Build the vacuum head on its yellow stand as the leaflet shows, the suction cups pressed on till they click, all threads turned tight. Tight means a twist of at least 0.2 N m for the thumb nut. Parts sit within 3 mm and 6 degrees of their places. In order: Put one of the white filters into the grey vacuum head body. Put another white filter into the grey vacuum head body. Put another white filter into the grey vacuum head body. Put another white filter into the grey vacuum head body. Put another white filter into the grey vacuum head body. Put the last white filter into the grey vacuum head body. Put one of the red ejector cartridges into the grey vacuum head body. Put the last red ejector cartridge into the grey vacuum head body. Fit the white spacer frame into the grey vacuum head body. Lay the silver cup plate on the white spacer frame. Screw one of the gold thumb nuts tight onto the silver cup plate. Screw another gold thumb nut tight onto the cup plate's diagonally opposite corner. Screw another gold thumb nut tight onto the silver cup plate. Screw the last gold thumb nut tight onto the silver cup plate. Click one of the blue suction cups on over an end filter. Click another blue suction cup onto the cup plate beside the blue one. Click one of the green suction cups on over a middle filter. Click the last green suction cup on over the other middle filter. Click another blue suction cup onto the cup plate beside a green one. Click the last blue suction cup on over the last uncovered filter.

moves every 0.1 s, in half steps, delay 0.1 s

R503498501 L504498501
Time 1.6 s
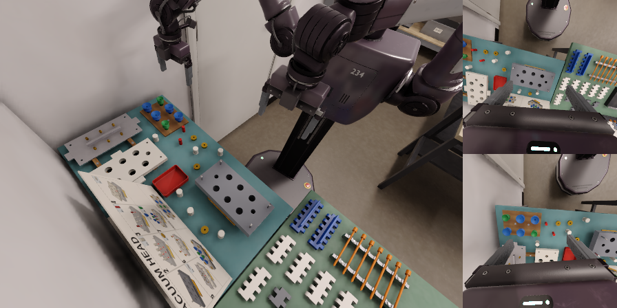C556 R463621412500600500582500443110e515538467 L541595340500600500582500443110e626522362

R503494501 L504496501
R504486501e497488497 L503486501e494490500
R504474501e497474497 L503474501e493476498
R504462501e497464497 L504464501e495464498
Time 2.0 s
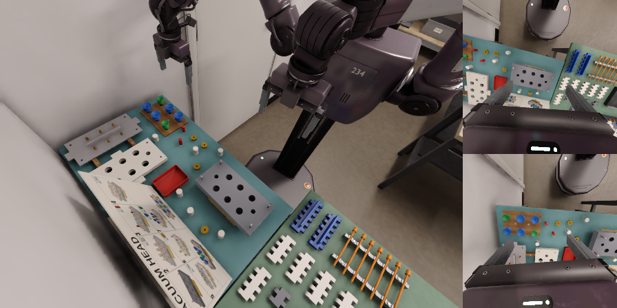C556 R463619412500600500582500443110e515537467 L541592340500600500582500443110e626521362

R504454501e498458494 L504456501e496462499
R503444501e500454494 L504444501e495460504
R503448501e498456494 L503450501e494460502
R503454501e498458494 L503456501e494460500
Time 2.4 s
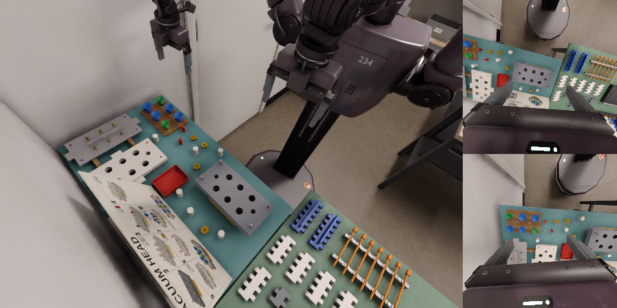C556 R463609412500600500582500443110e515528467 L541582340500600500582500443110e626513362

R503458501e496460495 L504458501e493462498
R503460501e496460495 L504460501e495462498
R504460501e497460497 L504460501e495462498
R504458501e496460495 L504458501e494462500
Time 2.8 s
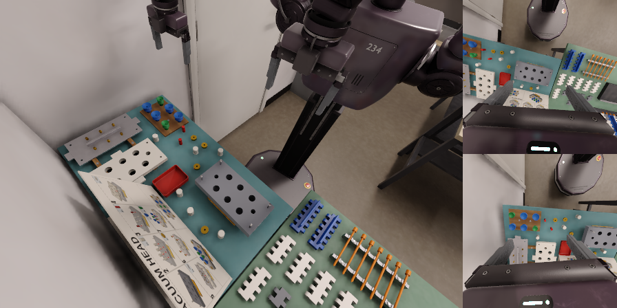C556 R462600412500600500582500443110e515519467 L541573340500600500582500443110e626503362

R504456501e496460495 L504458501e494462500
R504458501e496460495 L504460501e493462498
R503456501e496460495 L503458501e493462498
R503458501e496460495 L503458501e494462500
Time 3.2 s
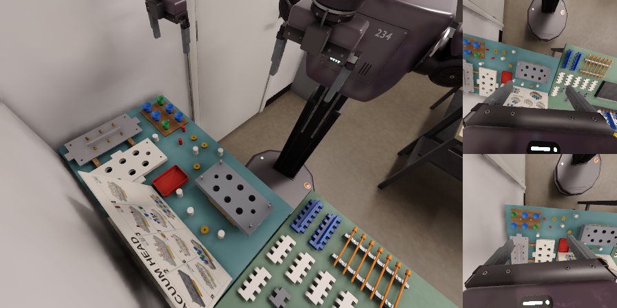C556 R463591412500600500582500443110e515510467 L541564340500600500582500443110e626494362

R504460501e496460495 L504460501e494462500
R504460501e496460495 L504460501e495462498
R503460501e494462496 L504460501e494462496
R503468501e492464496 L504468501e492462495
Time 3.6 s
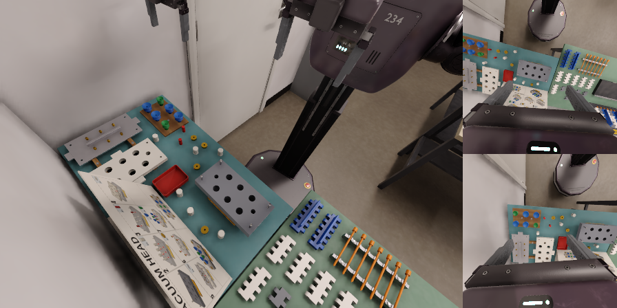C556 R463582412500600500582500443110e515501467 L541555340500600500582500443110e626485362

R504478501e493474498 L504480501e492474496
L503492501
hold
hold
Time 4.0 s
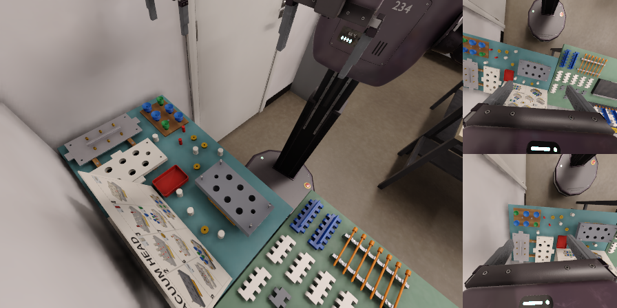C556 R463579412500600500582500443110e515495467 L541552340500600500582500443110e626479362

hold
hold
B501499500
B507496501
B517489504
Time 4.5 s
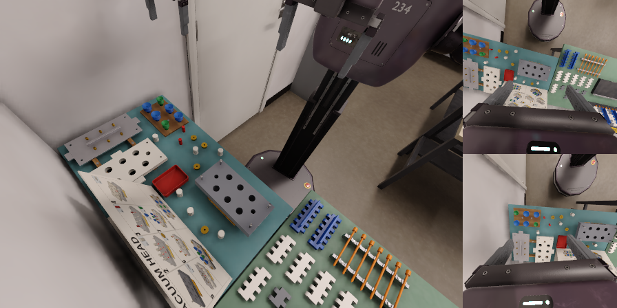C556 R463578412500600500582500443110e515495467 L541552340500600500582500443110e626480362

B528482506
B537476508
B542473509
B543472509
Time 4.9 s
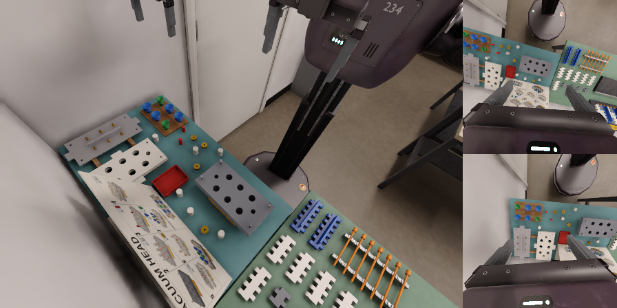C556 R452578405500600500583500445110e501495460 L532551334500600500583500445110e614480357

B541474508
B535477507
B527483506
B516490504
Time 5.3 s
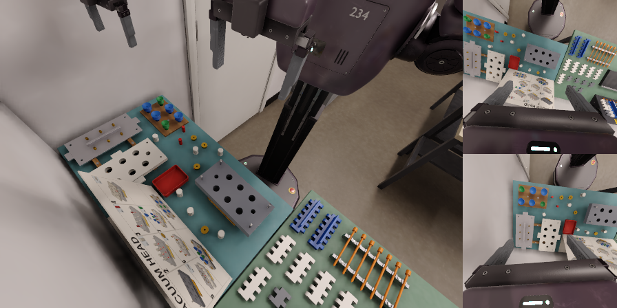C556 R430579391501600500585499447110e481495449 L512552322501600500585499447110e597479349

hold
hold
hold
hold
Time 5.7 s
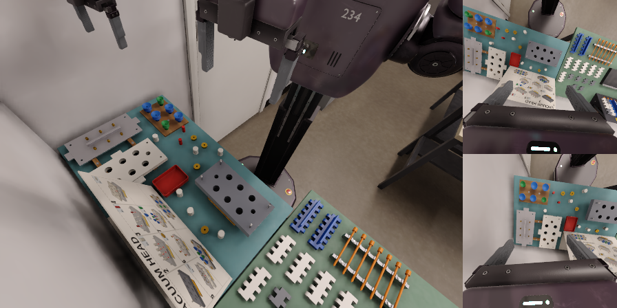C556 R428578389500600500585500447110e477495447 L510551320500600500585500447110e594479347

hold
hold
hold
hold
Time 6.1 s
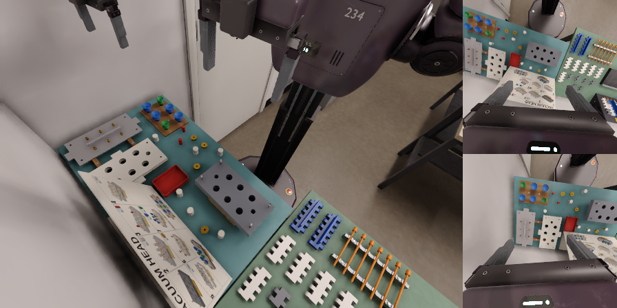C556 R427579389500600500585500447110e477495446 L509552320501600500585500447110e593480346

hold
hold
hold
R499502503
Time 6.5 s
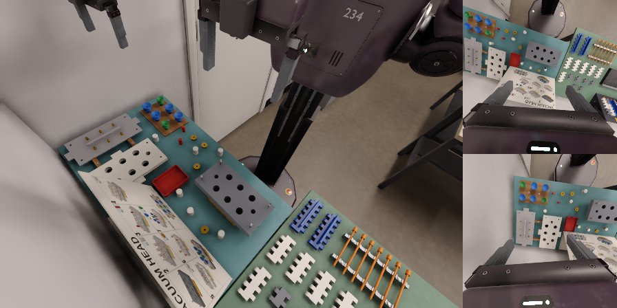C556 R428578389500600500585500447110e477495446 L510552320500600500585500447110e593479347

R495504508498504501500
R492506518498506501500
R489508529496508501500
R488512538494512502500
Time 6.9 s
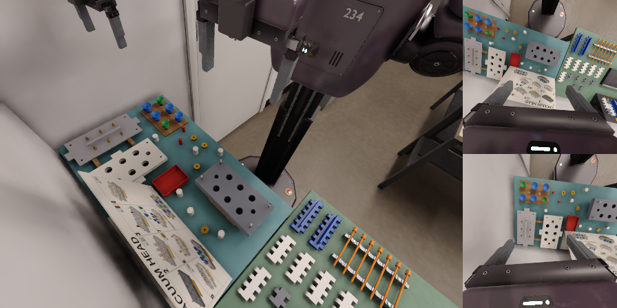C556 R425580391500600499583499445110e477497450 L509552320501600500585500447110e593480347

R488518543494514502500 L505498502
R485526548494514500500
R486534550493516498500
R488544549493516498500e491542539
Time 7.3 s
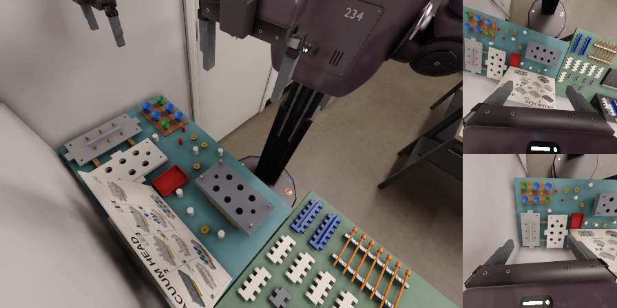C556 R422584400499600495578497437110e477501456 L509552320500600500585500447110e593480347

R494554547495516498500e489550540
R500564542494514496500e488556538
R506570534494514496500e487560534
R513578525496512495500e483564530
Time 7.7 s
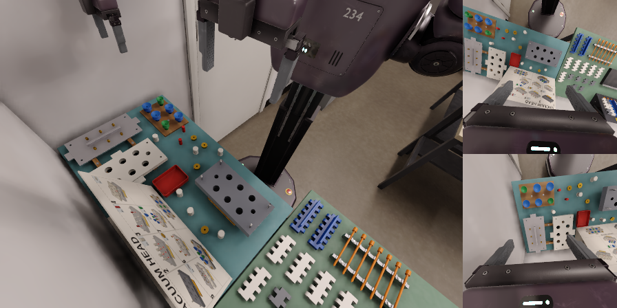C556 R420598411502599489569491428110e475515468 L509552320500600500585500447110e593480346

R520584514495508493500e481568524
R525586499497504492500e478570516
R529584487497502492500e477570506
R533582480500498494500e477566502
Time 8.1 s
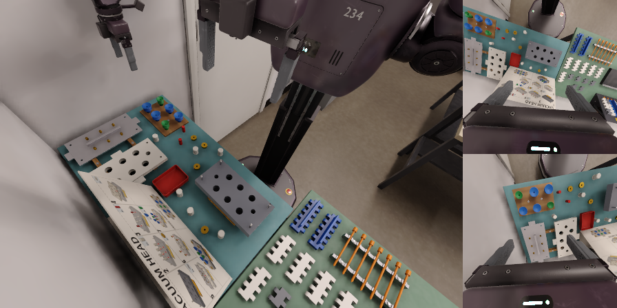C556 R424617413506599486564485425110e471529472 L509552320500600500585500447110e593480346

R537578472501494496500e474564492
R538572463501492496500e470562483
R536564459501490497500e471554479
R532556459504488501500e470546470
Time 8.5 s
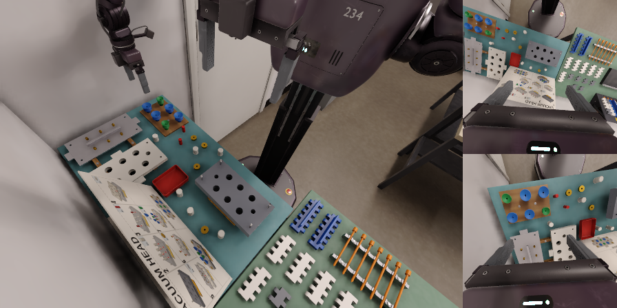C556 R430633407511598486566482427110e467539470 L509552320500600500585500447110e593479346

R529546458505486502500e469538467
R526538461506486504500e470532464
R521530463505486507500e474520463
R516526469505484507500e476514464
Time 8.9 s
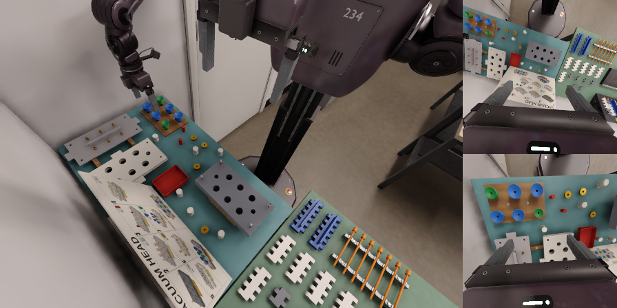C556 R436644397511599491573486434110e462548464 L509552320500600500585500447110e593480346

R511518473505486507500e479512465
R507512478505488509500
R504508482505488509500
R501506485505490509500
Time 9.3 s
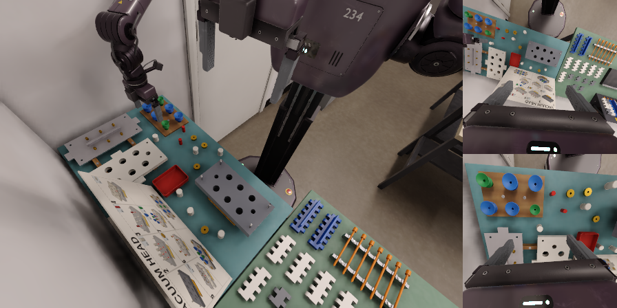C556 R438649391506600496581493441110e457550457 L509552320500600500585500447110e593480347

R500502489505492507500e488502479
R500500494504494505500e490500484
R501500496501496504500
R501500497e495500493
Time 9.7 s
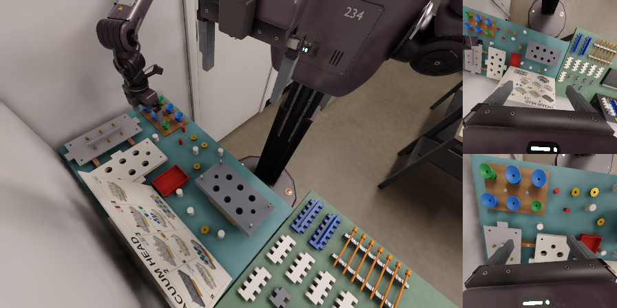C556 R437650388501600500585499447110e455551453 L509552320500600500585500447110e593479346

R502498499501500502500e496498495
Re496500495
hold
hold
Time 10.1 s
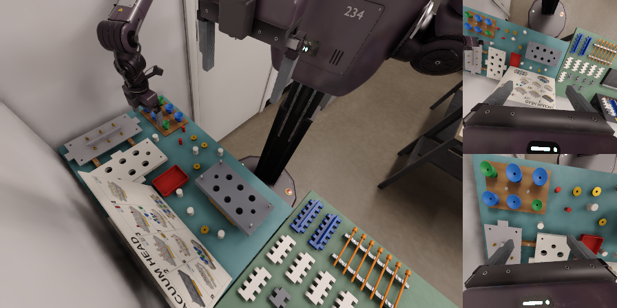C556 R437650388500600500585500447110e455551453 L509552320500600500585500447110e593479346

hold
hold
R505496502
hold
hold
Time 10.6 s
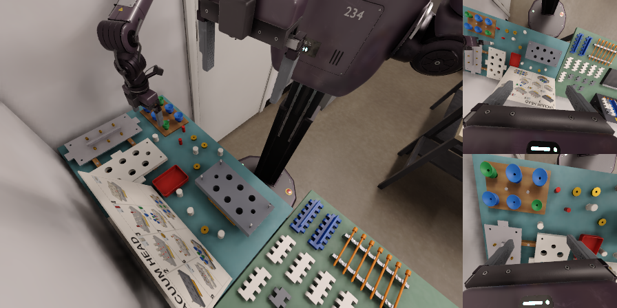C556 R437650388500600500585500447110e455551453 L509552320500600500585500447110e593479346

hold
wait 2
R504506501 L510488498
R504520501500500500460 L518484496500498500500
R503538501500500500460 L537508485500490500500
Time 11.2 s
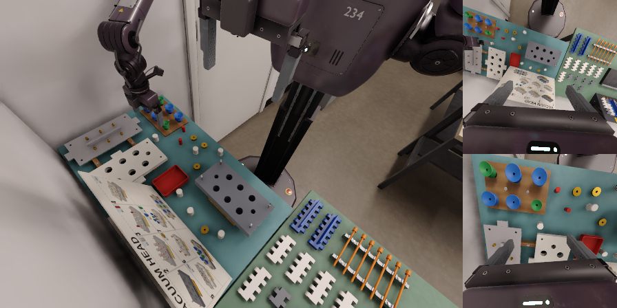C556 R438651388500600500585500447110e455551453 L510550320500600500585500448110e594479347

R502554499498500501460 L559540474500482500500
R504560499 L569562467500478500500
R506558498500500500460 L573570465500478500500
R504550501500500500460 L573574467500478500500e535508451
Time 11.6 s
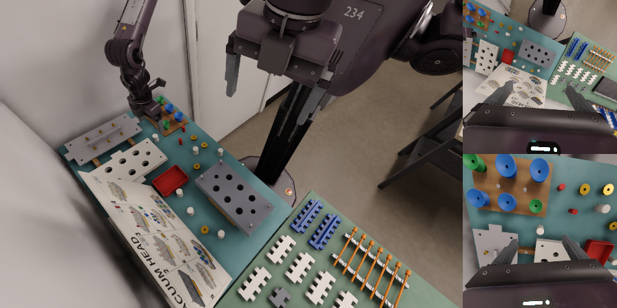C556 R438665388500600500585500447077e453554447 L524562313500600500592500461110e603478340

R503538501498500501460 L572574470500478500500e537518431
R503526501499500503473 L572574470500478500500e539528420
R503514501 L571572468498478501500e540538415
R503504501500500500500 L571572468498480501500e542548415
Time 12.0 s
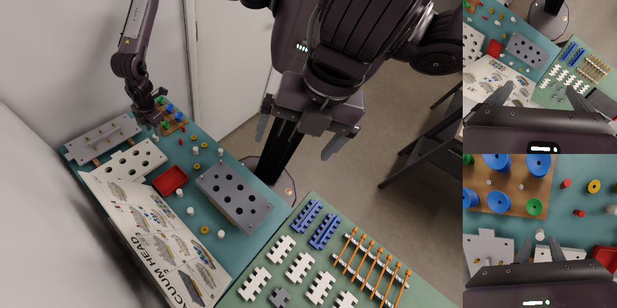C556 R438672388500600500585500447036e452556445 L537577307500600501597500476110e611481328

L573572467500480500500e541550426
L573574467500478500500e540550439
L571574468500478500500e542552445
L569572469500480500500e545564441
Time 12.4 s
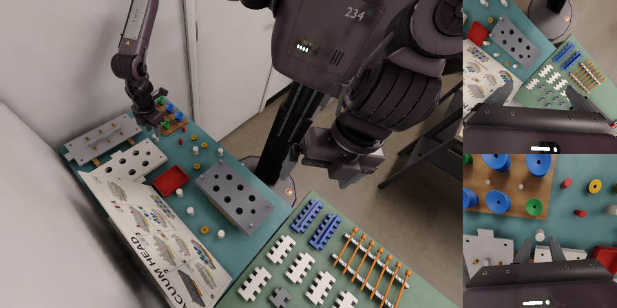C556 R438672388500600500585500447036e452556445 L554596298500600501600500494110e625495309

L569572469499478498500e551578441
L571574468498478501500e558588447
L573574467498478501500e562588459
L573572467500480500500e557576475
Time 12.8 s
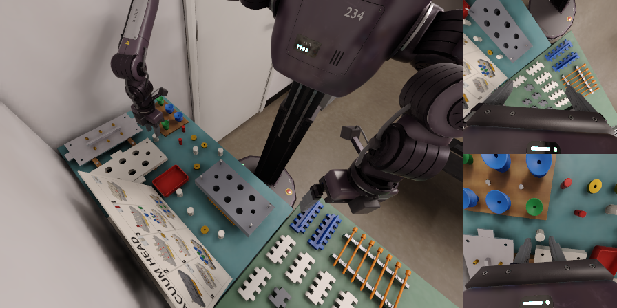C556 R438672387500600500585500447036e452556445 L569612291499600500599501510110e638513298

L571572468500478500500e550572486
L569572469498478501500e550576492
L569572469497480499500e551570499
L566568470500480500500e542562504
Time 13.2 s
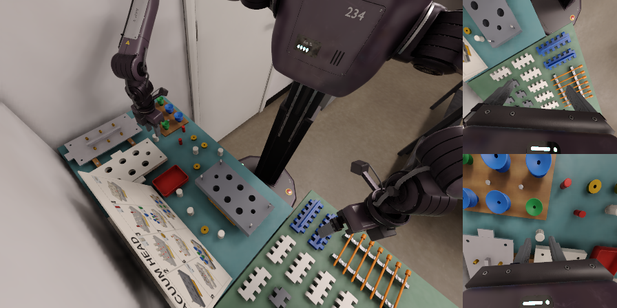C556 R438672388500600500585500447036e452556445 L583626284500600500597500524110e648525296

L558562473500482500500e539552507
L549550478498486501500e529542509
L539538484498488501500e520534508
L526524490500492500500e515522505
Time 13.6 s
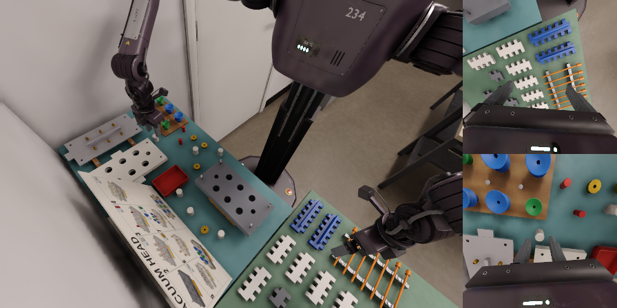C556 R438672387500600500585500447036e452556445 L594639278500600500593500536110e658537298

L515514495500496500500
L508506497
hold
hold
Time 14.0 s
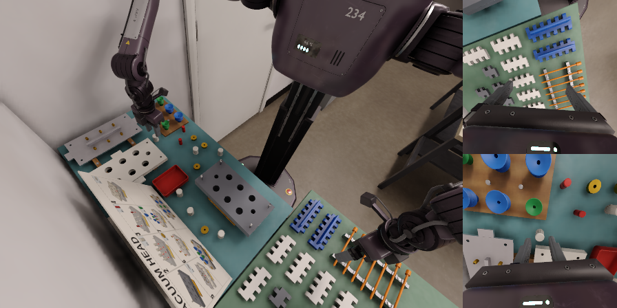C556 R438672388500600500585500447036e452556445 L597642277500600500592500539110e660540299

L501498502
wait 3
L501498504
hold
L503498501
hold
hold
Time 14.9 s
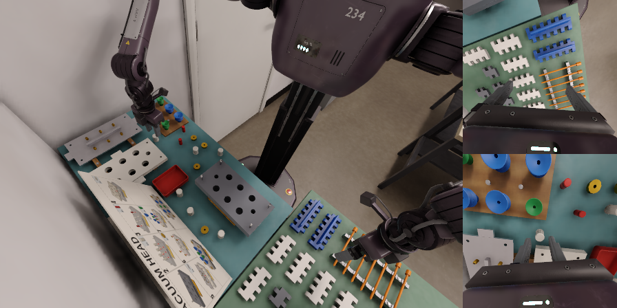C556 R438672388500600500585500447036e452556445 L597642277500600500592500539110e660540299

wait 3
R501508502
R501518502
R503526501
R503530501
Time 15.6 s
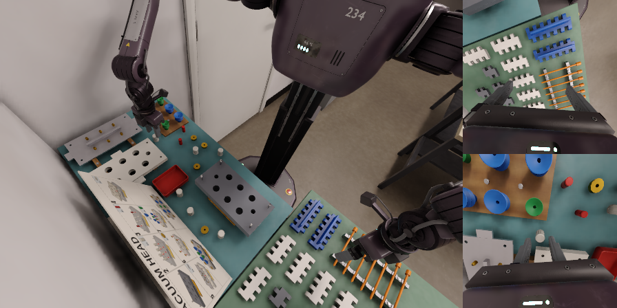C556 R438674388500600500585500447036e452557444 L597642277500600500592500539110e660540299

R501524502
R501514502
R501504502
hold
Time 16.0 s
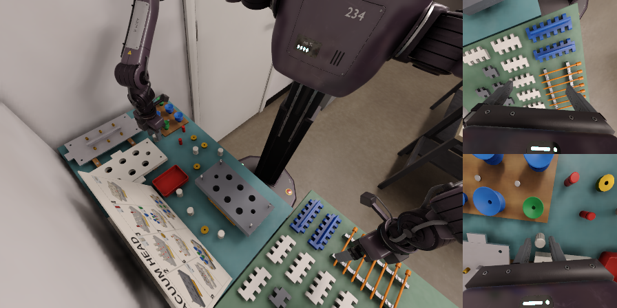C556 R438679388500600500585500447036e451559441 L597642277500600500592500539110e660540299

R502498499500500500464
hold
hold
hold
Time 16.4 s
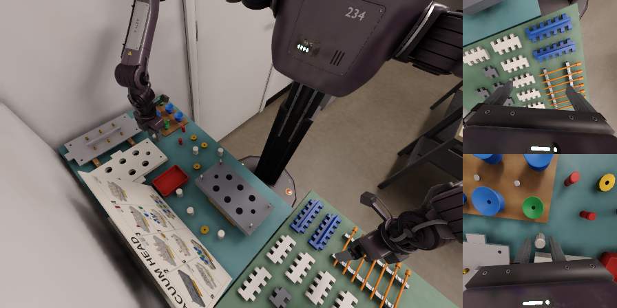C556 R438679387500600500585500447023e451559441 L597642277500600500592500539110e660540299

hold
hold
R503496501
R503484501
R504470501
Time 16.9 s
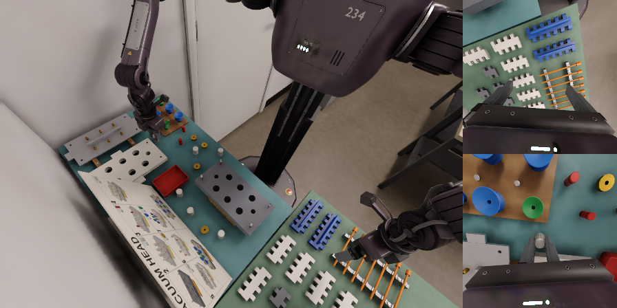C556 R438679387500600500585500447020e451559441 L597642277500600500592500539110e660540299

R518450491
R539438478
R562448460500498500500
R582468449e490502467
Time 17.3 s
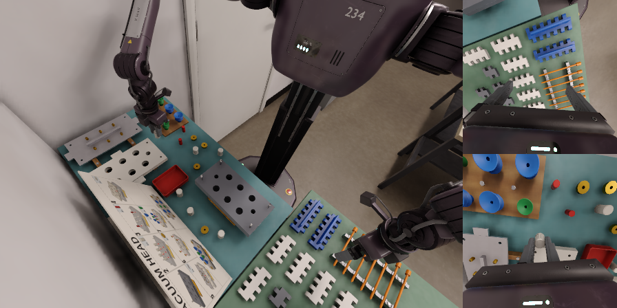C556 R443668384500600500585500447020e452556445 L597642277500600500592500539110e660540299

R589482440500498500500e487510447
R589486440500498500500e488516438
R592488441500498500500e489516429
R589486440500498500500
